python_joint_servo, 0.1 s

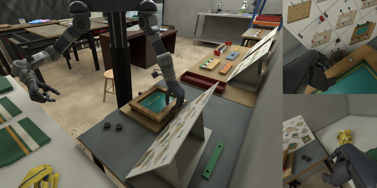R joints 81 53 -76 78 108 -62 -3, 511 -301 141, 0 82 -57, 100 0 0, 25, tips 15 19 124, 15 74 125, 7 44 74, -10 40 66, -22 39 60. L joints 39 36 -47 90 6 -91 53, 550 281 67, -2 -15 -99, -74 -66 12, 24, tips 14 -26 124, 21 -65 126, 4 -65 126, -13 -64 122, -28 -60 110. Torso joints 620. Base. Camera 1129 81 561, -82 6 -58, 8 100 -1
right.servo_j([1.415, 0.929, -1.330, 1.361, 1.885, -1.087, -0.047])
right.gripper.move(0.025)
right.move_thumb(0.015, 0.019, 0.124)
right.move_index(0.015, 0.074, 0.125)
right.move_middle(0.007, 0.044, 0.074)
right.move_ring(-0.010, 0.040, 0.066)
right.move_little(-0.022, 0.039, 0.060)
left.servo_j([0.675, 0.623, -0.820, 1.572, 0.103, -1.586, 0.928])
left.gripper.move(0.024)
left.move_thumb(0.014, -0.026, 0.124)
left.move_index(0.021, -0.065, 0.126)
left.move_middle(0.004, -0.065, 0.126)
left.move_ring(-0.013, -0.064, 0.122)
left.move_little(-0.028, -0.060, 0.110)
torso.move(0.620)
base.move(0.000, 0.000, 0.000)

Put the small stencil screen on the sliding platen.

right.move_little(-0.021, 0.039, 0.060)
left.servo_j([0.676, 0.616, -0.820, 1.561, 0.104, -1.574, 0.926])
left.gripper.move(0.009)
left.move_thumb(0.017, -0.061, 0.109)
left.move_index(0.020, -0.046, 0.119)
left.move_middle(0.004, -0.055, 0.122)
left.move_ring(-0.012, -0.059, 0.121)
left.move_little(-0.028, -0.061, 0.109)
